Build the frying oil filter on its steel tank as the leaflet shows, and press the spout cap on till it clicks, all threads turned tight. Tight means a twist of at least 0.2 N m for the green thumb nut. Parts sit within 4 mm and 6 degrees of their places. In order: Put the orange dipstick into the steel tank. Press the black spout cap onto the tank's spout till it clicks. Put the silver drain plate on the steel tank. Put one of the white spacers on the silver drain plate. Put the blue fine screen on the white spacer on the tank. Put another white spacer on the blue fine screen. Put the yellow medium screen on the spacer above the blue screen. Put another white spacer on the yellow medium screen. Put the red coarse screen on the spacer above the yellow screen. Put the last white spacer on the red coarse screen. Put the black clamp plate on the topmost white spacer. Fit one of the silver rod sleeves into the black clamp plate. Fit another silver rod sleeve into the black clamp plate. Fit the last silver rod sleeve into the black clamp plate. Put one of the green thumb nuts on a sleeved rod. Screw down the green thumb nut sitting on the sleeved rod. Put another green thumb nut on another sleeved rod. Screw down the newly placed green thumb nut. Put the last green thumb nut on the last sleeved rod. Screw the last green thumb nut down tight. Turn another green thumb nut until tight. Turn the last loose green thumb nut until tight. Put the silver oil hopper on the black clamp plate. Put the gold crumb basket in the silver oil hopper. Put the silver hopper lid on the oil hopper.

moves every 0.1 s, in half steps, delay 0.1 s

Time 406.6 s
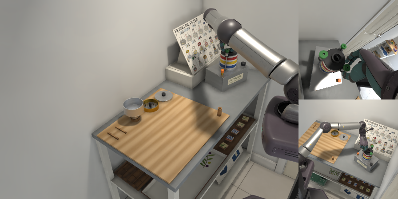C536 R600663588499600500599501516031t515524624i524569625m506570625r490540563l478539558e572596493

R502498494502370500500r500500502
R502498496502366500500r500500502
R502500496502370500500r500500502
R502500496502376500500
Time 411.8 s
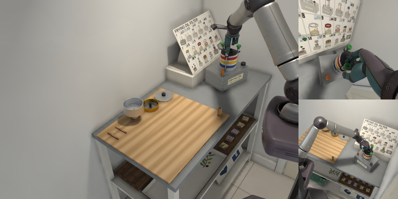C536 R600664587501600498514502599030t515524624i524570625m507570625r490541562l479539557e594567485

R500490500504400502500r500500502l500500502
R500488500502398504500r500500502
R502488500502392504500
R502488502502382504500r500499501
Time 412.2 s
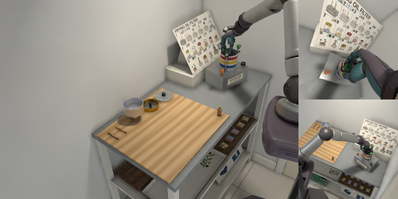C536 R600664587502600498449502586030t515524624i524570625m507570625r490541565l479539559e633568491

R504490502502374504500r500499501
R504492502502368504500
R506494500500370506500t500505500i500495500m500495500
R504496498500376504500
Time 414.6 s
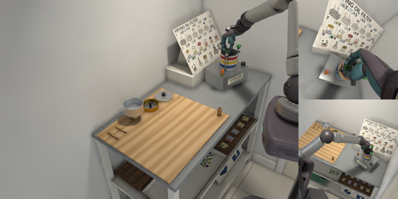C536 R600664587499600499471501596018t515530623i523562624m506564624r490543556l478542551e624564489

R504498498502596498500i499494498
R504498498500600498500
R504498498500606496500
R504496498500614496500
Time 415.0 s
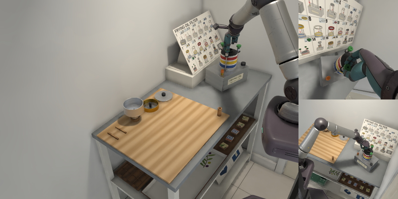C536 R600664588498600499529501596018t517530624i523563624m506564624r490543556l478542551e592567484

R504496496500622494500
R504496496500628496500
R502496496500632496500
R502496494500630496500
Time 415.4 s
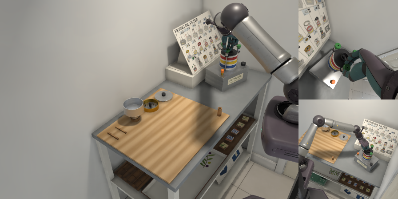C536 R600664588498600500581501559018t518530624i523563624m506563624r490543556l478542551e574581484

R502496494498626496500
R501496492498612498500t499509498i499496499m500495499
R501498492498574498500t500502500i500499500m500499500
R501498492498526500500t500499500i500502500m500502500
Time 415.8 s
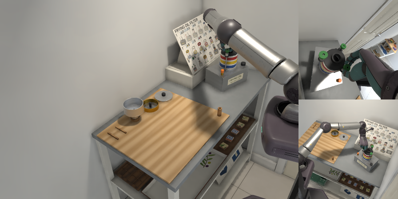C536 R600663588500600501600500491019t517529624i523563625m506563625r490543556l478542551e574600497

R500498494498466500500t500497499i500504500m500504499
R500498496498422502500t500498499i500504500m500504500
R500498496500390500500
R500498496500374500500m500501500
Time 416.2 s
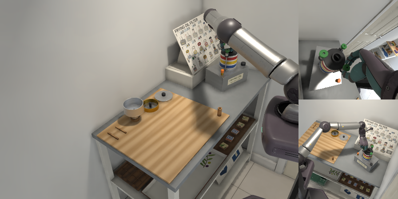C536 R600663588499600500599501510026t518526624i523566625m506567625r490543556l478542551e573599496

R500498496500366500500t499499500i500501500m500502500r500500503l500500502
R500500496500366500500t498499501i500502501r500498506l500499503
R498500496502370500500t498499501r500499504l501497504
R498500496504376500500i500502500r500498505l501498505
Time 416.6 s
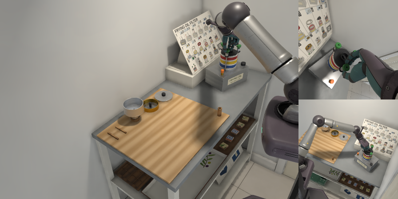C536 R601664587499600498564502577029t516524624i523568625m506569625r490542560l478541554e574580484

R498498498504384500500i500501500r500499504l500500503
R498494498504392500500r500498503l500500503
R496492500504398502500r500500502
R496490500504400502500r500500502
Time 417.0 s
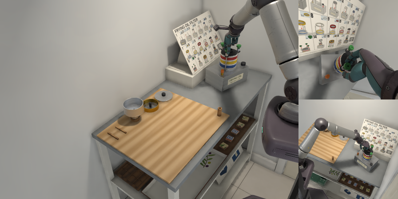C536 R601665587501600498503502600030t516524625i523570625m506569625r490540565l478539558e600565486

R498488502504398502500l500500501
R498488502502394504500
R500488500502384504500
R502488500502374504500
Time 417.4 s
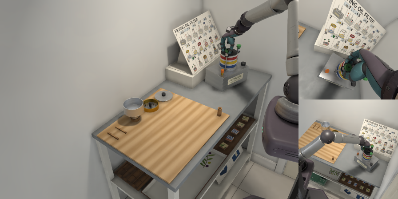C536 R600665587502600498445503584030t516524625i523570625m506569625r490540566l478539559e631567491

R502490502502368504500
R504492502502368504500t499506500i500495500m500496501
R504494500500374504500
R504496498500384504500t500505500i500495500m500495500
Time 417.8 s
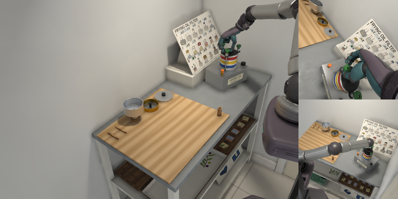C536 R600663587501600500403502523026t515526625i523567626m506567625r490540566l478539559e647584501

R502498496500416504500t499499500i500495500m500494500
R500498498500458502500t499505498i500498499m500498499r500500499
R500498498500514500500t499512497i500497499m500497498r500500497l501500498
R500498498500562500500t500519495i499495498m500495497
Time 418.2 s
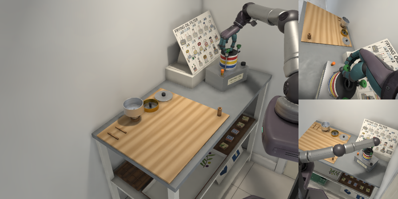C536 R600663587500600500402500480020t517527625i524563625m506563625r490540566l478539559e640600510

R500496498500596500500i499494498r500500497l501501497
R500496498502616502500t500515496m499494498r500500497
R500496498502626502500t500512497i499496499m499494498r500500497l501500498
R500498498502630500500t501513496r500500497l500500498
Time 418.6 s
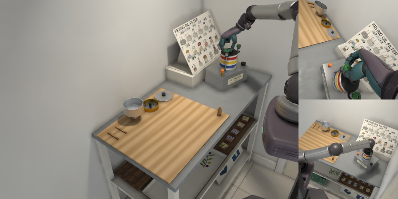C536 R600664587501600499406501534018t516529625i523562625m506564625r490540562l479540556e647587502

R500498498502626500500t502515496i499495499m500493498r500500497l500500498
R502498498502618500500t503516495i499494498m500492497l500500498
R502500498502610500500t503517495r500501497l500501498
R502500498502602500500i499493498l500501498
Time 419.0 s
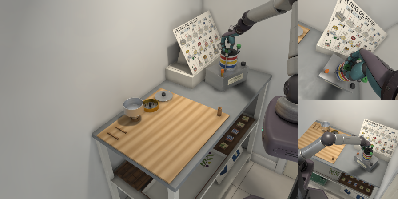C536 R600664587500600499454501589017t515531624i523562625m506564625r490540559l479540553e635568491

R502498498502598498500m499491496
R504498498500596498500
R504498498500600496500t502515495r499501499l500501499
R504498498500608496500
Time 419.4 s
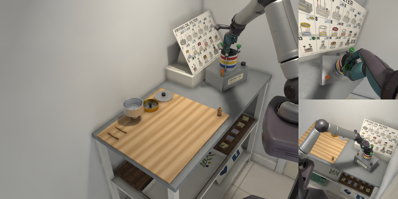C536 R600664588498600499511501599017t517531624i523563625m506564625r490541557l478541552e605564486

R502496498500616496500
R502496498500624496500
R502496496500630496500
R502496496500632496500
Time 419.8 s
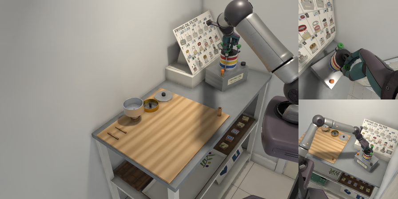C536 R600664588498600500572502569017t518530624i523563625m506563624r490542556l478542551e576577484

R502496496500630496500t499516495m500493498r500501500
R502496494498626496500
R501496492498600498500t499508498i499496499m500496499
R501498492498562498500t501500500i500501500m500500499r500499500
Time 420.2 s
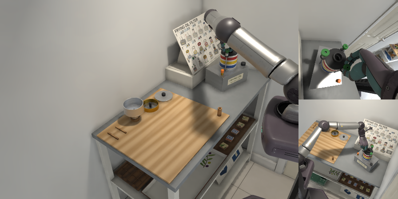C536 R600664588500600501600500493018t517530624i523563625m506564625r490543556l478542551e575601498

Rt501498500i500503500m500502499
Rt501497500i500505500m500504500
R500498496t500497499i500505500m500504500
R500498498498500502500i500503500
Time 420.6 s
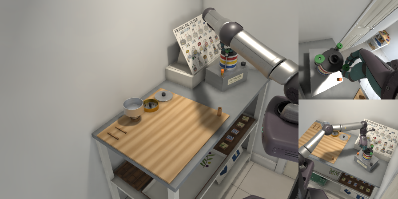C536 R600663587501600501598500481025t519526625i523566625m506566624r490541556l478542551e577604501

Ri500502500r500500502l500499501
Rt498499500m500501500l500498504
R502498496500494500500m500501501r500499506l501497504
R502498498500462500500t498499501m500501501r500499504l501499505
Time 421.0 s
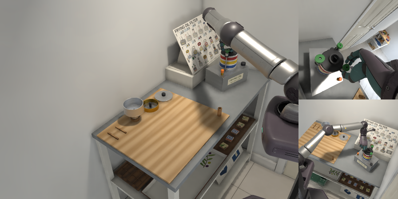C536 R600663587500600500598500482029t517524624i523569625m506569625r490541559l478540554e578605501

R500498498500424500500
R500498496500394500500t499500500m500501500r500500502l500500503
R500496494502378500500r500500502
R502498494502370500500r500500502l500500502
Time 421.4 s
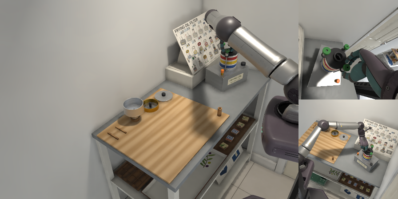C536 R600664588499600499597501525030t516524624i523569625m506570625r490540563l478539558e572596493

R502498496502366500500r500500502
R500500496502370500500r500500502l501500501
R502500496502376500500r500500502
R500498496504384500500
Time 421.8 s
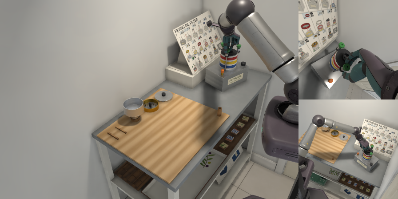C536 R601664587499600498552502585030t516524624i523569625m506570625r490540565l479539560e578576484

R500494498504392500500
R498492500504398502500
R498492500504400502500
R500490500502400502500
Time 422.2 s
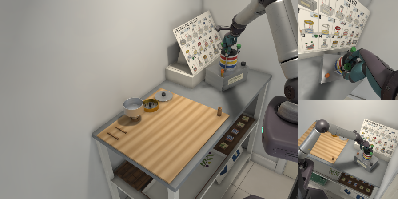C536 R600665587501600498491502600030t516524624i523569625m506570625r490540566l479539560e606564486

R500488500502396504500
R502490500502386504500
R502490500502376504500
R504492500502370504500
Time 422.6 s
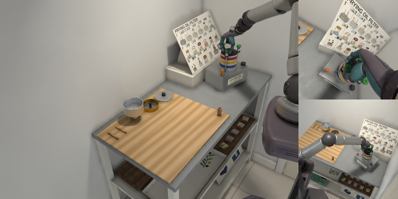C536 R600664587502600499433502574030t516524624i523569625m506570625r490540566l479539560e636569492

R504494500500368504500t499504500i500496500m500495500
R504496498500374504500
R504498498498382504500t500504500i500496500m500495500
R504500496498410502500t500499500i500495500m500495500
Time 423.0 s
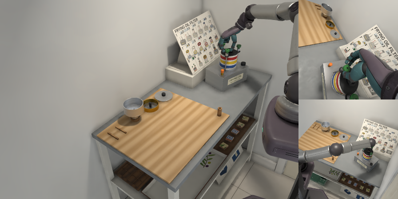C536 R600663588500600501400500499024t516526625i523565625m506565625r490540566l479539560e644593506

Rt499499500
R502500496498504500500t500505499i500499500m500499500
R502498496500554500500t500513497i500497498m500498498r500500497l500500498
R504498496500590500500t501519495i499495498m500495497
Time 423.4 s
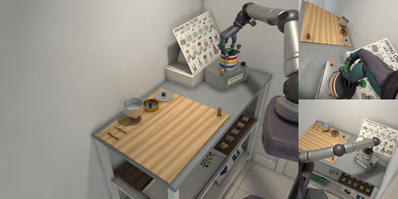C536 R600664588500600500401500485021t515526624i523563625m506562625r490540566l479539560e640600510

R502498496500612500500i499494497r500500497l501500497
R500496496500626500500t503516496i499492498m500493498r500500497
R500498496502632500500t504515496m500493497r500500497l501501497
R500498494502630500500r500500497
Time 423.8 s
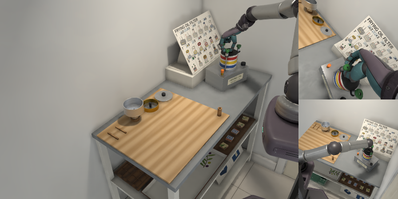C536 R600664588501600499417501556018t513529624i524562625m506562625r490540561l479540556e645577497

R500498494502620502500t505516496r500500497l500500498
R500498494502612502500r500501497l500500498
R500500496502604500500
R500498496502600500500t505514496i498491497m500492497r500501498l500501498
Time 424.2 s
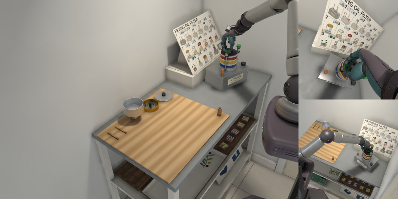C536 R600664588500600499465501594018t514530624i524563625m506563625r490541558l479540553e630566490

R500498496502598498500
R500498496500602498500
R500498496500606498500t504514496r499501499l500501499
R500496496502616498500
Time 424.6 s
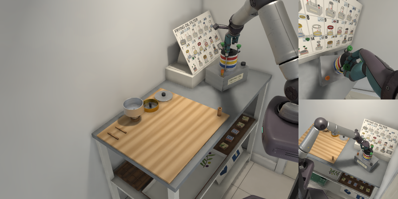C536 R601664588499600499523502597018t516530624i524564625m506562624r490541557l479541552e598565485

R498496496502624496500
R498496496502630496500
R498496498500632496500
R498496498500630498500
